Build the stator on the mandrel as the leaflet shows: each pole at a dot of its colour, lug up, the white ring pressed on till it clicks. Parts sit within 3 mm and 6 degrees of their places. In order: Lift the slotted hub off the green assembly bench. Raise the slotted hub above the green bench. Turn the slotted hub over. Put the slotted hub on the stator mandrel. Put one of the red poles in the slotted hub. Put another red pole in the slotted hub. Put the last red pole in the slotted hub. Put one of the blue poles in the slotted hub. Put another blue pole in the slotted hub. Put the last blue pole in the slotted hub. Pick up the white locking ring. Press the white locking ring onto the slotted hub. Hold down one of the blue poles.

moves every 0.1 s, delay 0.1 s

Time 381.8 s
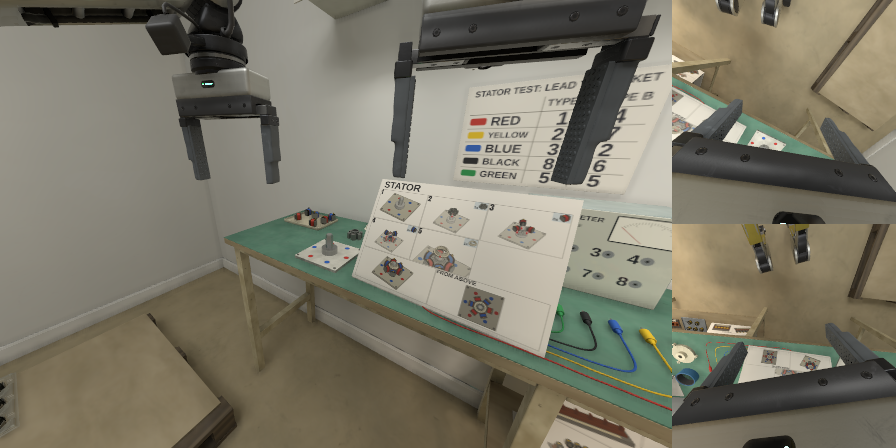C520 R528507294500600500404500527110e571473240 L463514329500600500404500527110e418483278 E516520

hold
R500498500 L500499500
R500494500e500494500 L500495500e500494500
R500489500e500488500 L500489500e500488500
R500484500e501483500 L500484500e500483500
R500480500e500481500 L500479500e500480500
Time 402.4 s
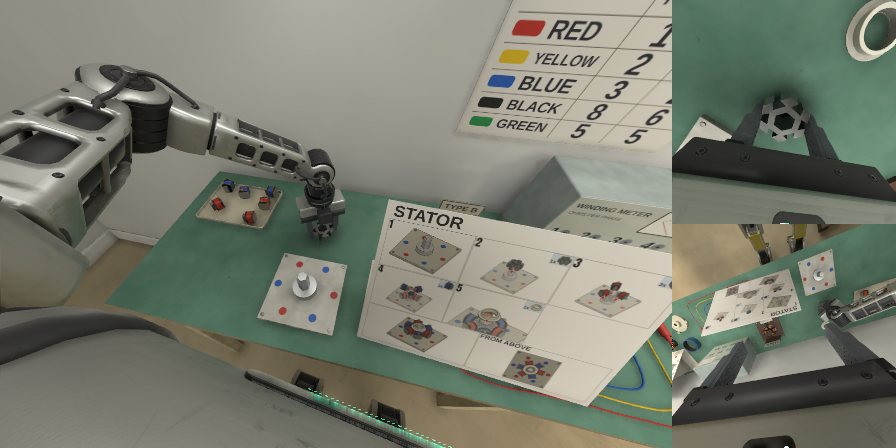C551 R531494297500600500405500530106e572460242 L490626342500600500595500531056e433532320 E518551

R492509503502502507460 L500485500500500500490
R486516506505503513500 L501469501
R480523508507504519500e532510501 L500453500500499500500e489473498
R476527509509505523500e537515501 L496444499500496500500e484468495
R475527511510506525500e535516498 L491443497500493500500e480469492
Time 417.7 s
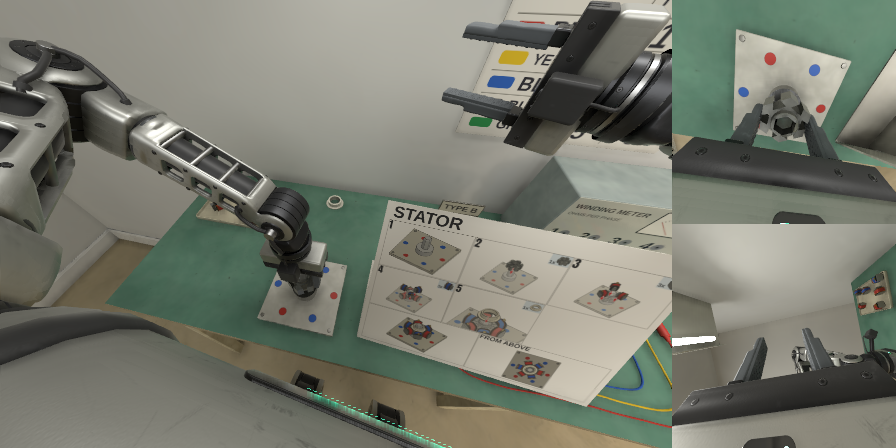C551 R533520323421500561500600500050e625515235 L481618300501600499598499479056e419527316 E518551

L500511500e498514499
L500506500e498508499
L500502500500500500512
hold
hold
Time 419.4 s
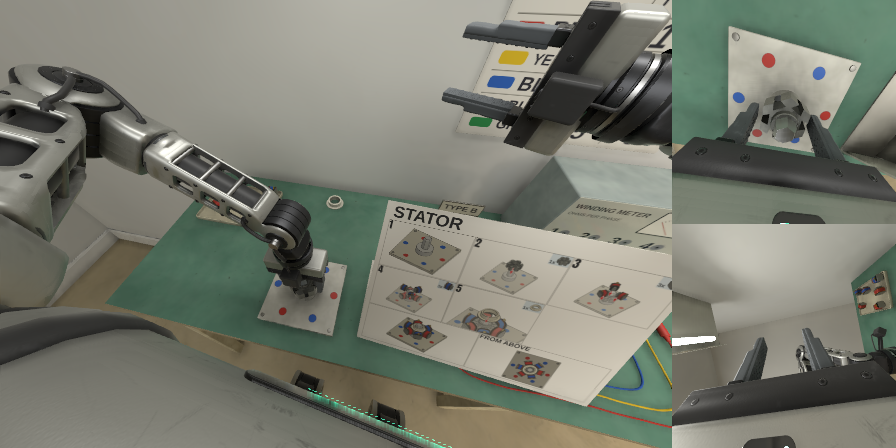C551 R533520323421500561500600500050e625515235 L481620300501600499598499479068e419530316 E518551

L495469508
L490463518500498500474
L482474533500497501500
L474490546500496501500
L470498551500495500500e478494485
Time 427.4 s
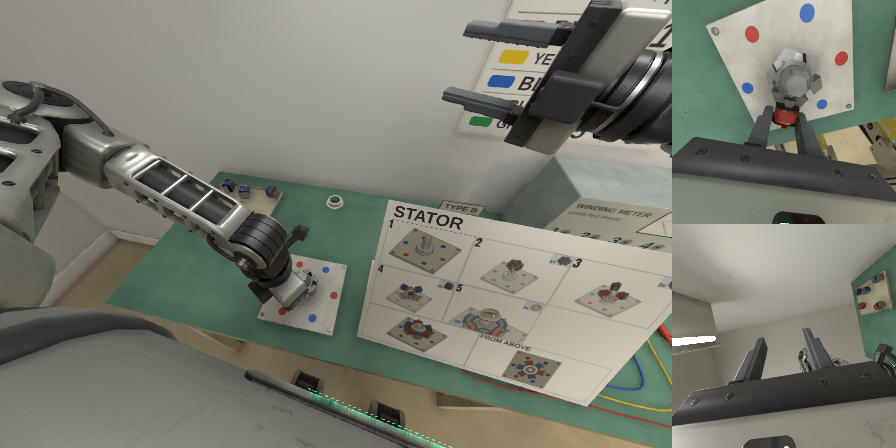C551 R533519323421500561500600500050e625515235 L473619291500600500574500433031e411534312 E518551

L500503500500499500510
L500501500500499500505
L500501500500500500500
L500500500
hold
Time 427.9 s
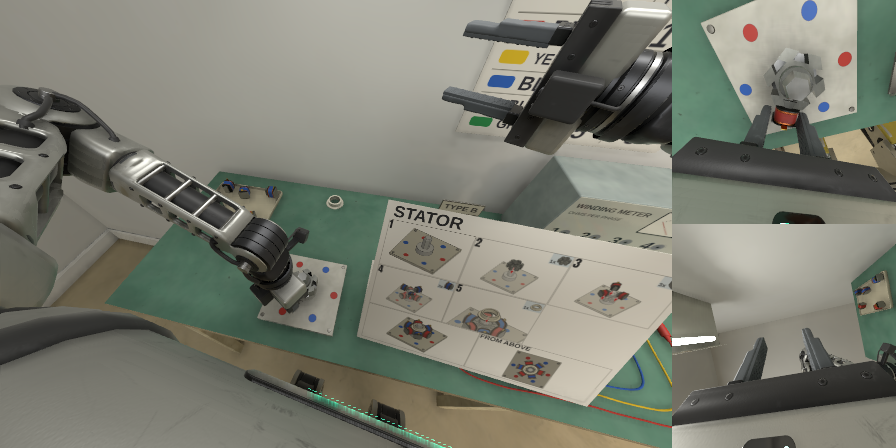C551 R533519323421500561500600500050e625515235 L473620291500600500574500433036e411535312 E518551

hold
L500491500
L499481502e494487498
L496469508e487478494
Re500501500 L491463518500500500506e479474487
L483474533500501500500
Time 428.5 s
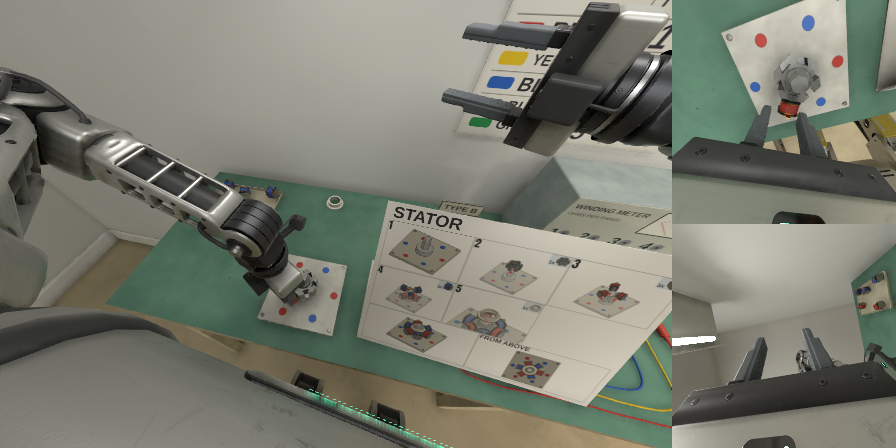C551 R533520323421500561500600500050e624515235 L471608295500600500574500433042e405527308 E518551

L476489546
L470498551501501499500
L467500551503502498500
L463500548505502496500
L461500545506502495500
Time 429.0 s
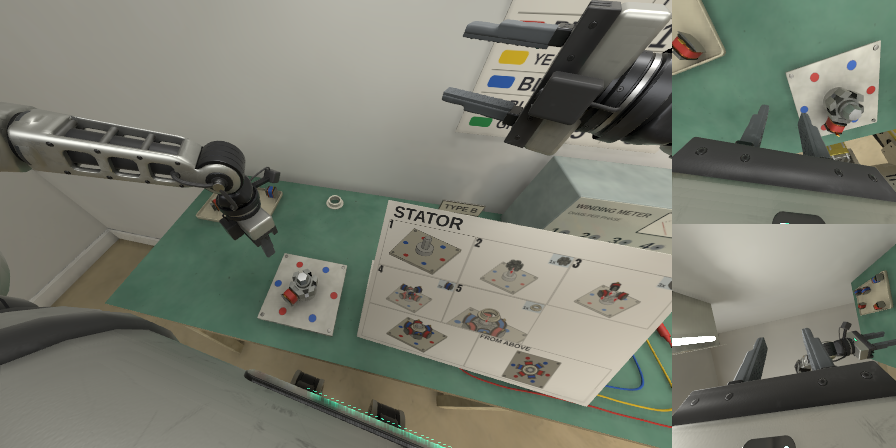C551 R533519323421500561500600500050e624515235 L454606322504600504573499431042e389525294 E518551

L459500544507502494500
L458500543508501493500
L457500541509501492500
L456499540509502492500
L455499539509502492500
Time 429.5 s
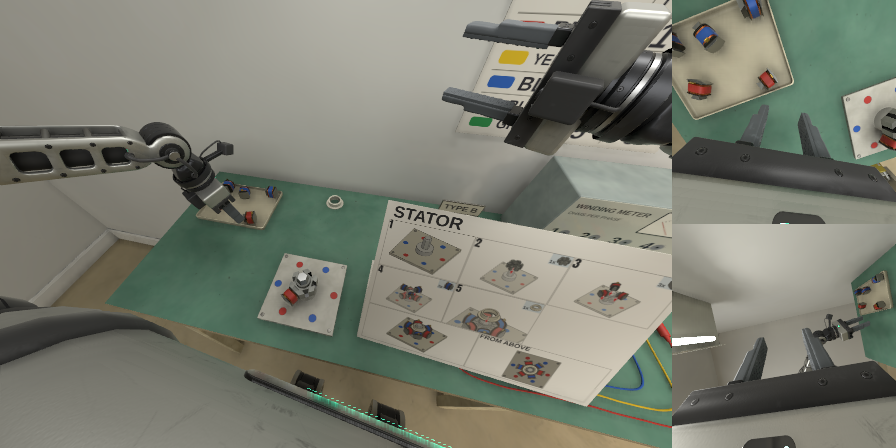C551 R533519323421500561500600500050e625515235 L431605345519597518571499429042e381528280 E518551

L456499540509502492500
L456500539509502492500
L458503537508502492500
L469513527506501494500e507500515
L482521516504501497500e508501516
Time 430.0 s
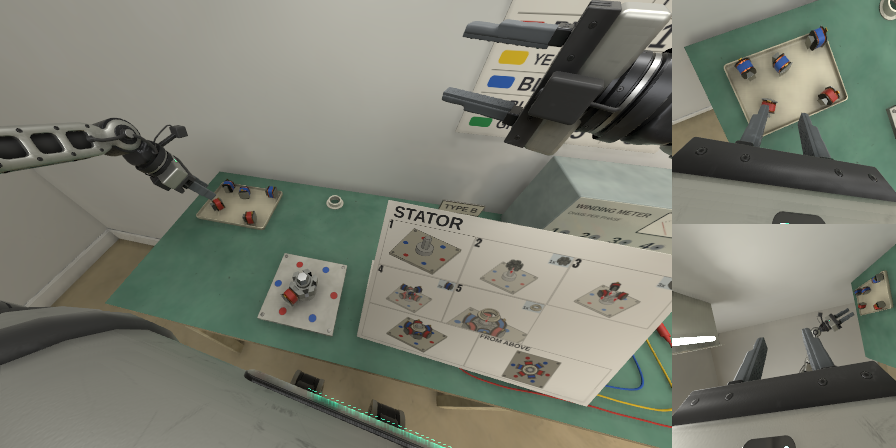C551 R533520323421500561500600500050e625516235 L409608364533589530569499427042e382529282 E518551

R501500500 L492520507e507502512
L498514502501500500500
L501508500
L500505499
hold
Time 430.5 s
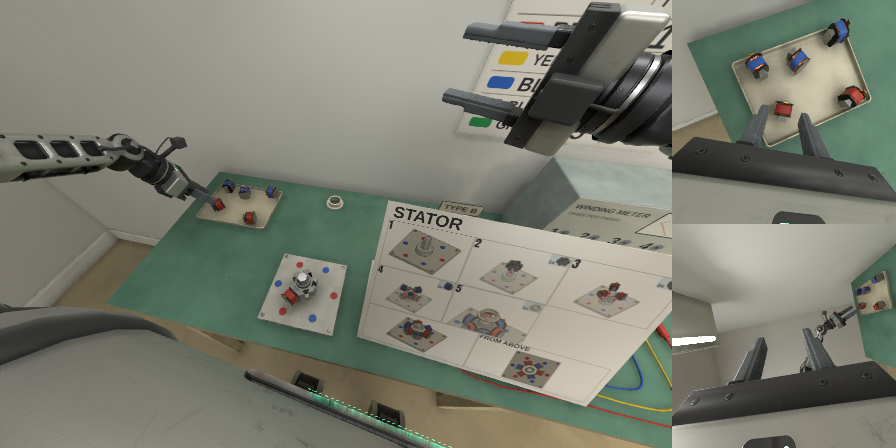C551 R533520323421500561500600500050e625516235 L406615366534588532568500427042e384530286 E518551

hold
hold
L503505502
L506511504
L508517506
L508520507
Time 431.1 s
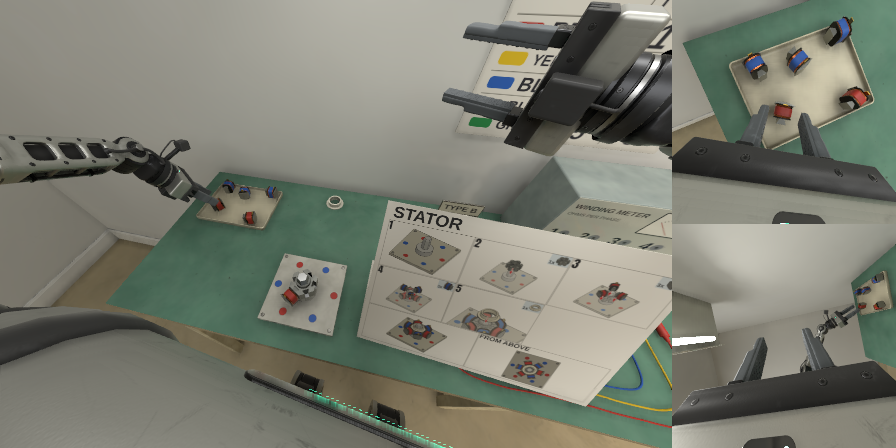C551 R533520323421500561500600500050e625516235 L408618367534588532568500427042e386531289 E518551

L507518506
L505513505
L503506503
hold
L500500500
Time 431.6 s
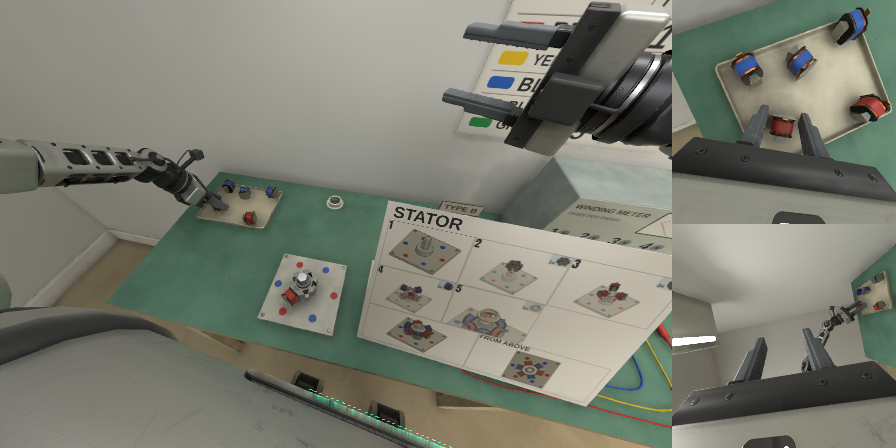C551 R533520323421500561500600500050e625516235 L411625369534588532568500427042e390534293 E518551

hold
L500500500500500500460
L500500500500500500460
L500500500500500500469
hold
L500499500
L500492500
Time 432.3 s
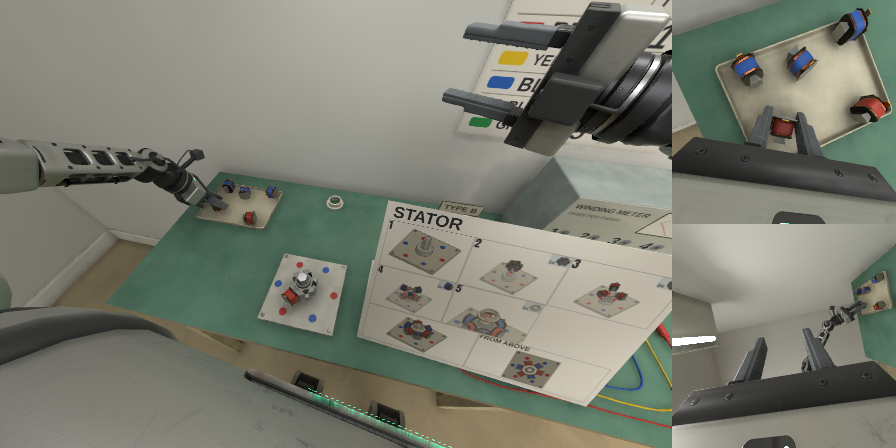C551 R533520323421500561500600500050e625516235 L411625369534588532568500427031e390534293 E518551

L500481500
L501465499
L503454496500501500500
L516459485500506500500
L532471473500511499500
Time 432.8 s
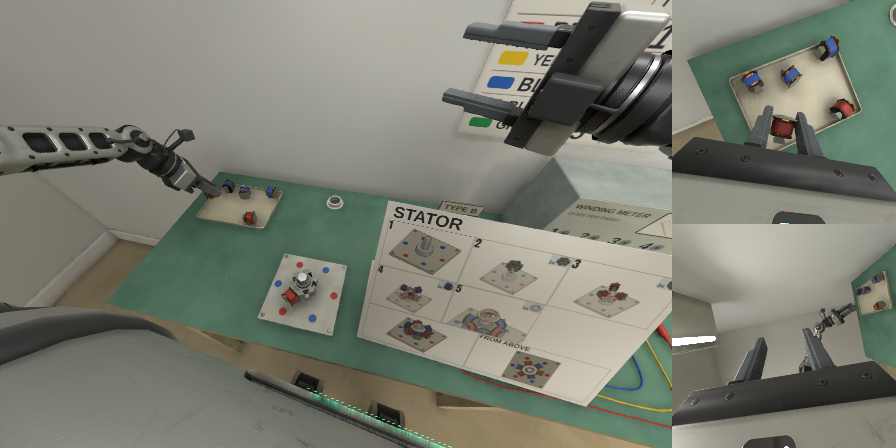C551 R533520323421500561500600500050e625516235 L414607367535588531565500424031e384528285 E518551

L542486465500514499500
L546496461500515500500
L547500460499515500500
L547500459499515500500
L547500459500516500500
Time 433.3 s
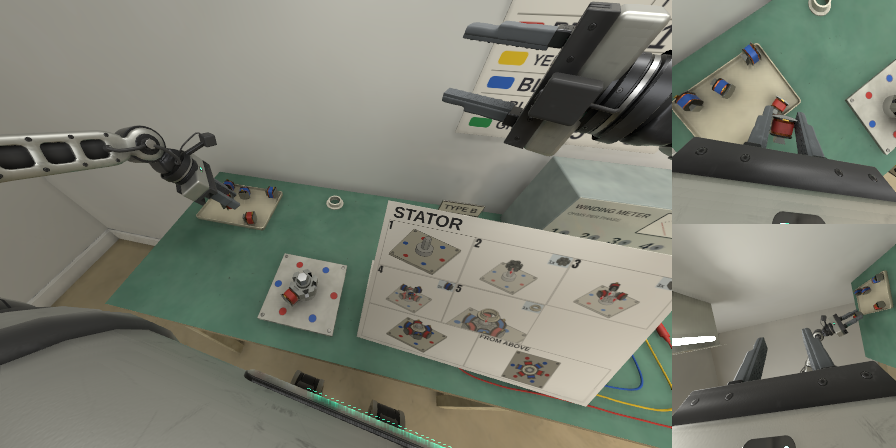C551 R533520323421500561500600500050e625516235 L439604346542588520543500410031e380529278 E518551

L546500460500516499500
L546500460499516499500
L547500460500515500500
L546500459500515500500
L546500459500516499500e513496525
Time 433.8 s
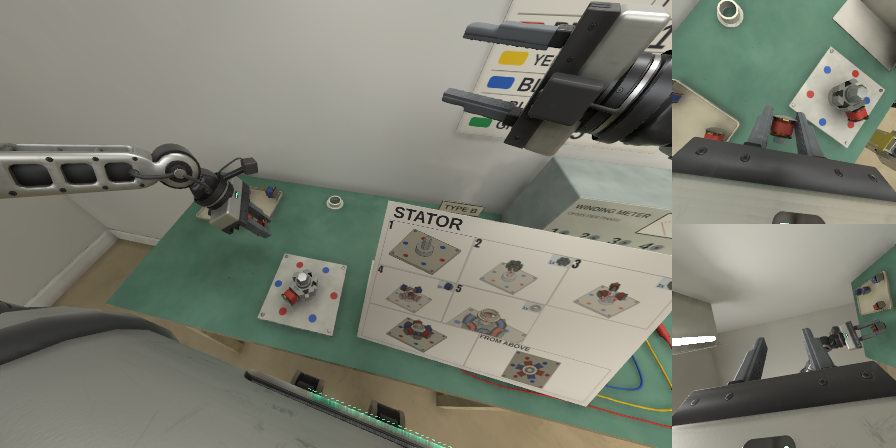C551 R533520323421500561500600500050e625516235 L464604324546588507514501401031e383529283 E518551

L546500460499516499500e519495531
L545499460500515500500e524497534
L545500460500515500500e530499537
L542501462500514500500e535500538
L531510471499511500500
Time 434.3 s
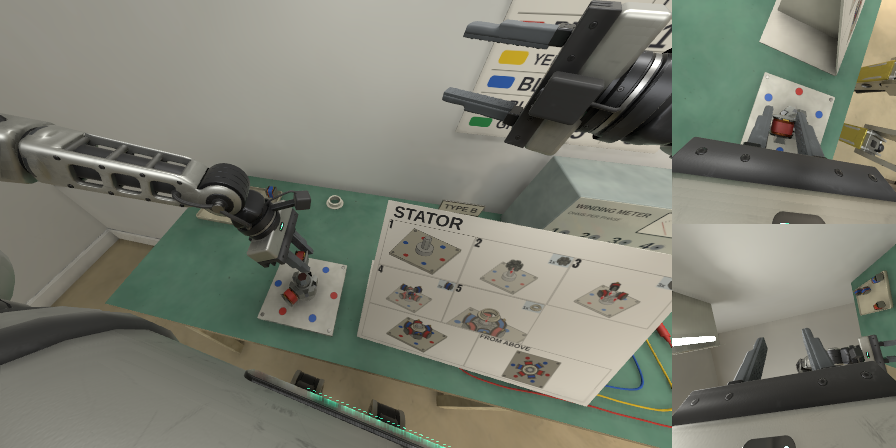C551 R533519323421500561500600500050e625515235 L489604302546588494486501401031e397527302 E518551

L519518483499506499500
L508517493500503499500
L502512498
L500507500
L499504501
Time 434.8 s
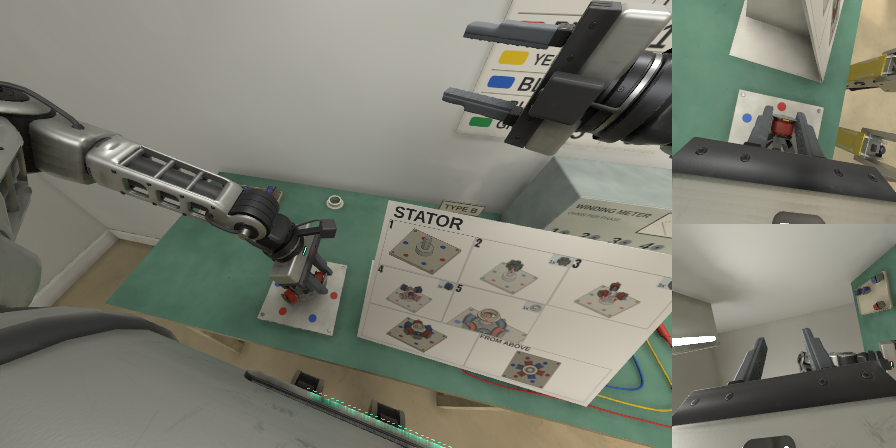C551 R533519323421500561500600500050e625515235 L495611297546588490479500402031e404531308 E518551

L499502501
hold
hold
hold
L501501500500499499500
L503503500500498497500
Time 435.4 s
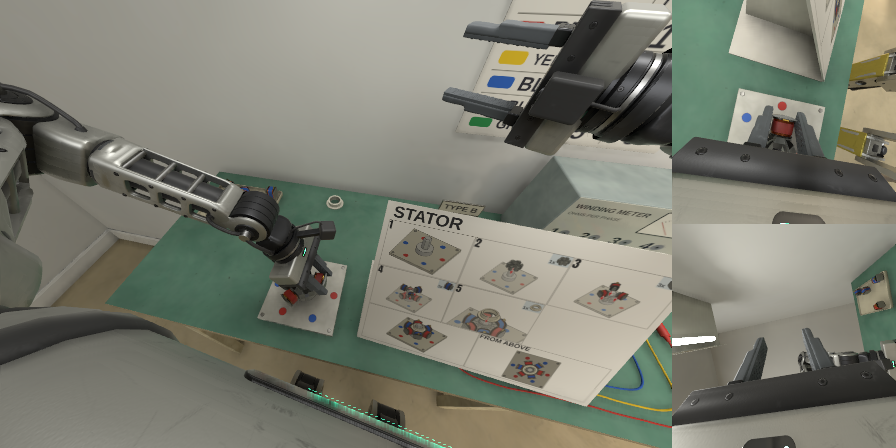C551 R533519323421500561500600500050e625515235 L495612298547588491480500402031e404532307 E518551

L502505500500498498500
L500507500
L500507500
L500507500
hold
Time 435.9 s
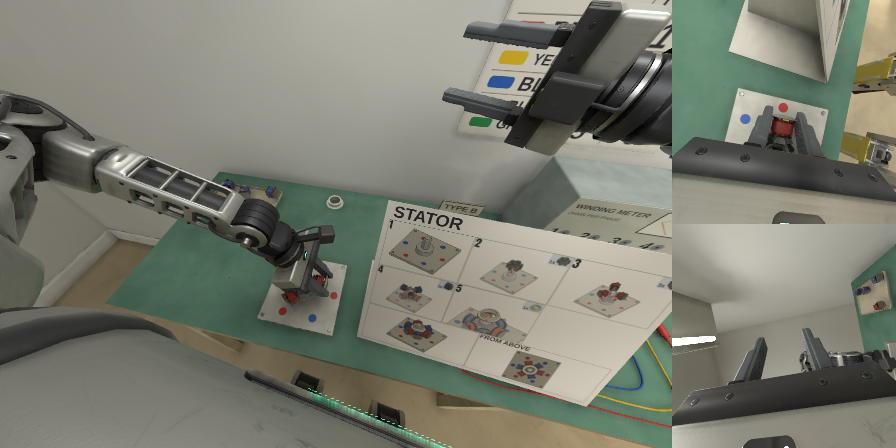C551 R533519323421500561500600500050e625515235 L495616298548587492481501402031e404535307 E518551

L500501500
hold
hold
L500504500
L500508500
L500509500
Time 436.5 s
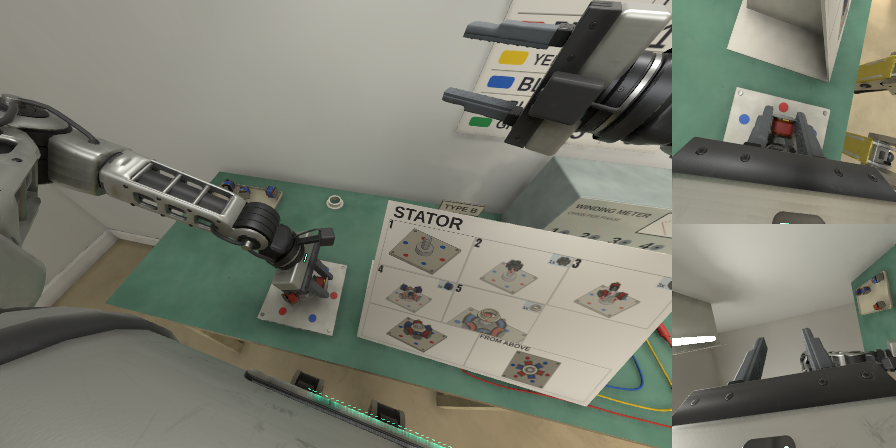C551 R533519323421500561500600500050e625515235 L495618298549587492481501402031e405536307 E518551

L500508500
L500505500
L500503500500500500510
L500501500500500500505
hold
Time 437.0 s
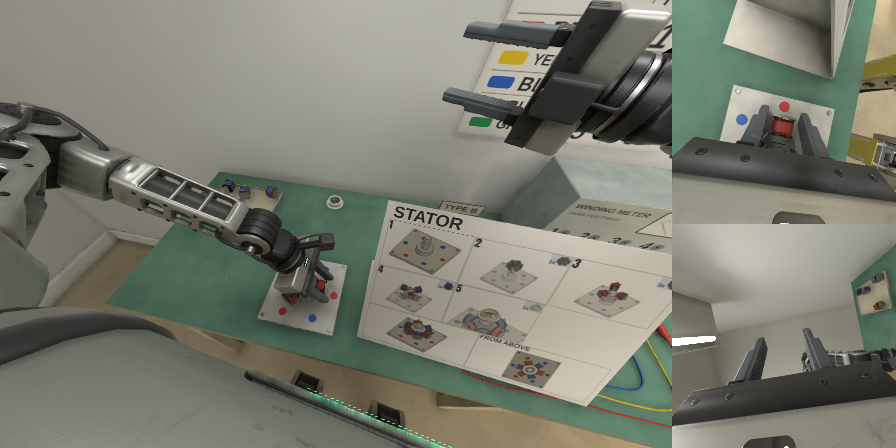C551 R533519323421500561500600500050e625515235 L495620298549587492481501402036e405537308 E518551

hold
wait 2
L500492500
L499481501e497487499
L494468507500499501500
L486462515500498504500
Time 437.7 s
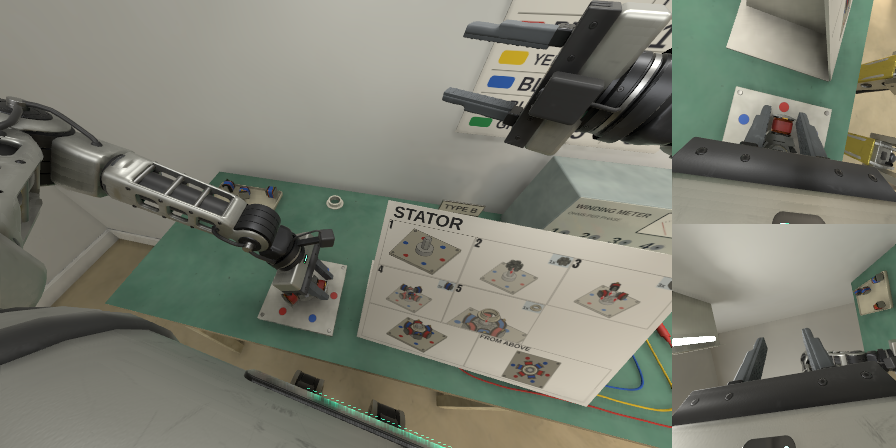C551 R533519323421500561500600500050e625515235 L494614298548587492482501402036e403532306 E518551

L474474528501496508500
L463491539502494510500
L458499545501494511500
L457501547501494512500e492493491
L457501547501493513500e495492495
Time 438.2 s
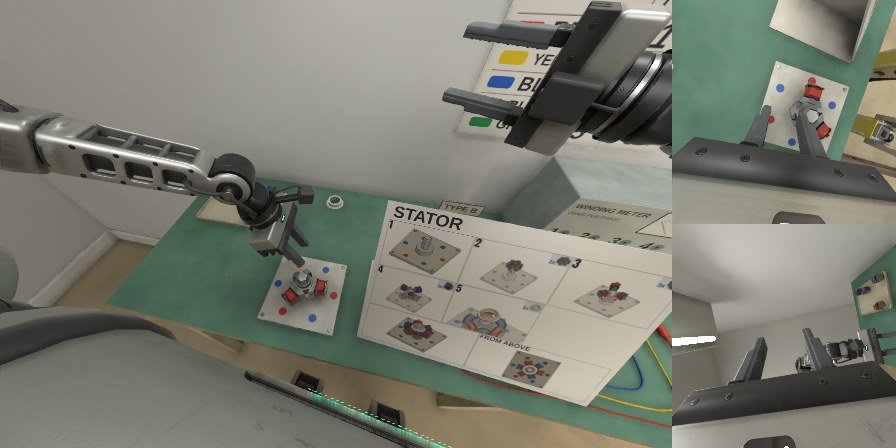C551 R533519323421500561500600500050e625515235 L477605317534594497491500400036e394525299 E518551

L457501546500493513500e499494499
L456502546500493513500e502496502
L456502546500494512500e504496504
L457502545500494512500
L459504543500494512500
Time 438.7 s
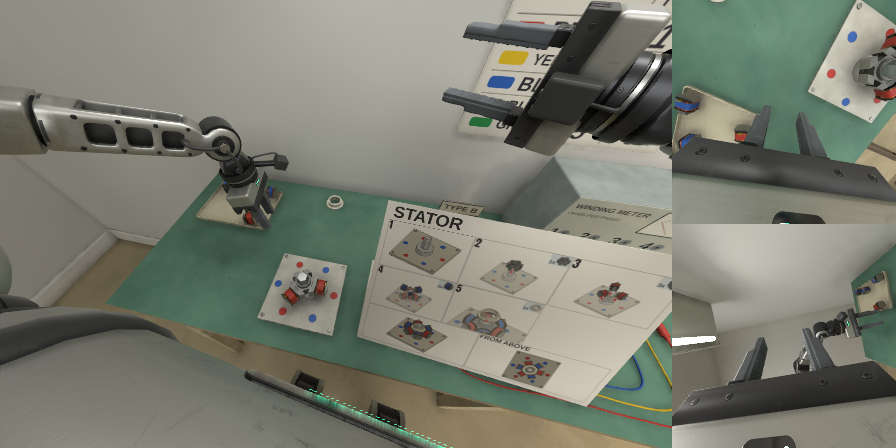C551 R533520323421500561500600500050e625515235 L453606342512599500503499400036e395523300 E518551

L470513532500495509500
L482522519500497506500
L492521508
L498514503
L500508500
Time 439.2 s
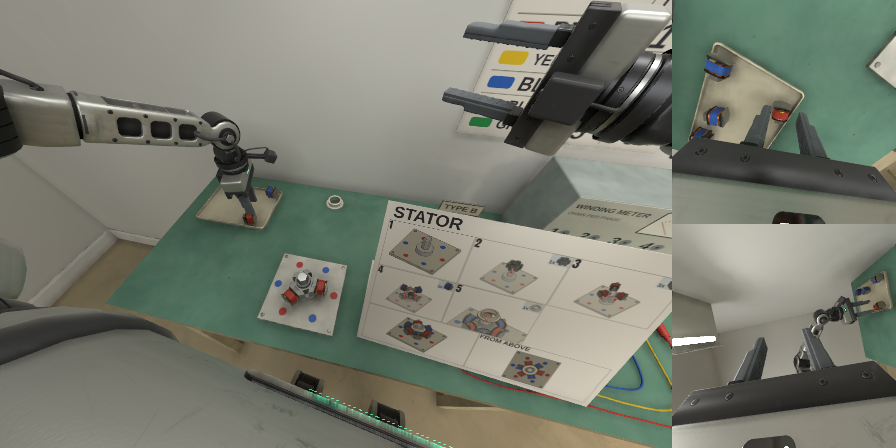C551 R533520323421500561500600499050e625515235 L441614354501600499509499400036e400525305 E518551

L500505500e499506500
Le499506500
hold
L500500500
hold
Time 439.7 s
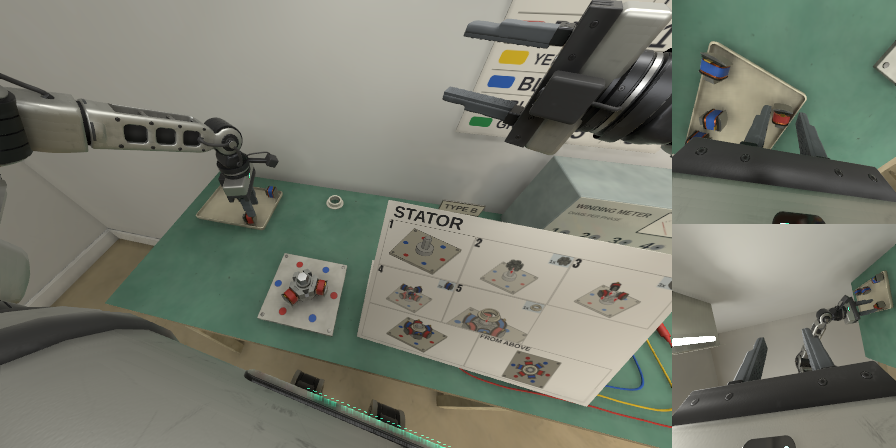C551 R533519323421500561500600500050e625515235 L441615354500600500509500400036e400527305 E518551

L499501500500500500506
L497504500500499501500
L495508499
L496515499
L497520500
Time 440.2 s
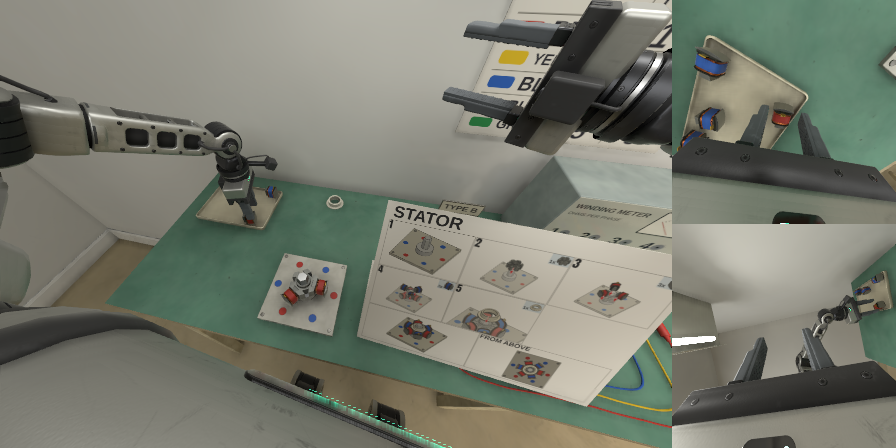C551 R533519323421500561500600500050e625515235 L439619354500600500510500401042e401528305 E518551

L499519500
L500514500
hold
L500502500
hold
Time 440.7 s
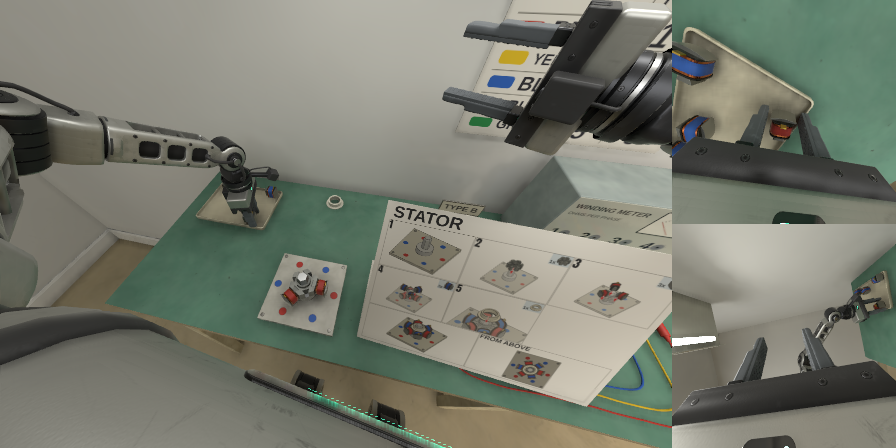C551 R533519323421500561500600500050e625515235 L439626354500600500510500401042e402531306 E518551

hold
L500500500501500500460
L500500500501500500460
L500499500500500500462
hold
L500498500
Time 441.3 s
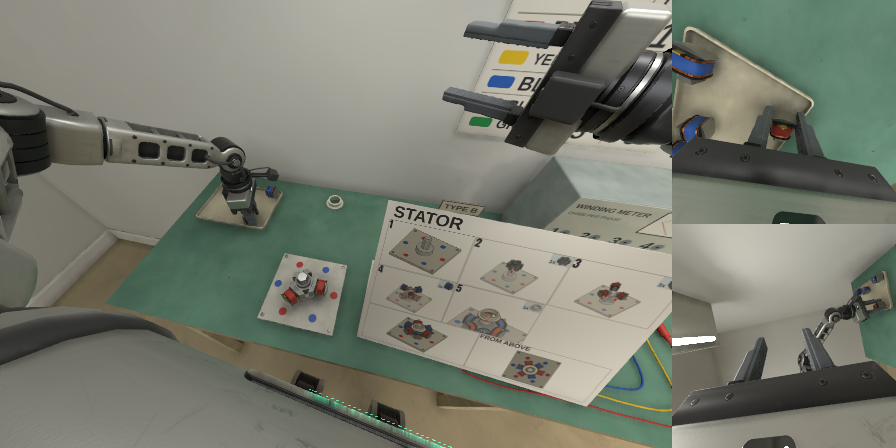C551 R533519323421500561500600500050e625515235 L439625354499600500510500401031e402531306 E518551

L500492500
L500483500
L500468500500499500500
L502456498500497500500
L510459489499488500500
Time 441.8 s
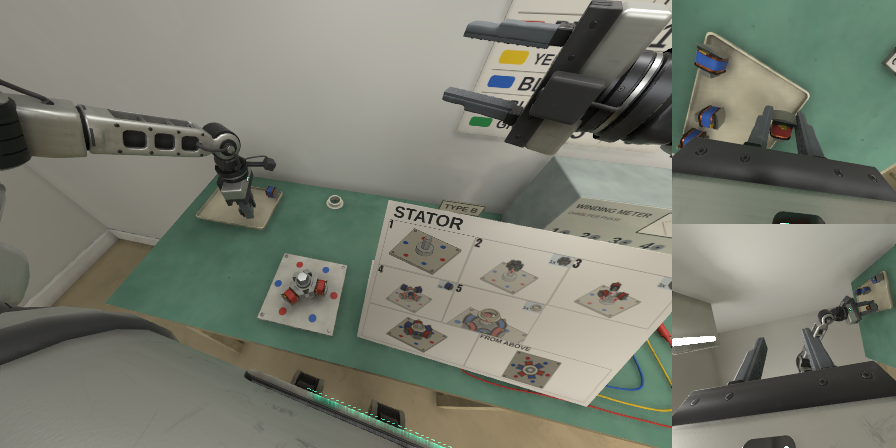C551 R533519323421500561500600500050e625515235 L440610353500600501515501401031e398526303 E518551

L518470480499477500500
L522484476500471500500e496491496
L523495475500468499500e501493500
L524500474499468499500e502498502
L524500474499468500500e503500503
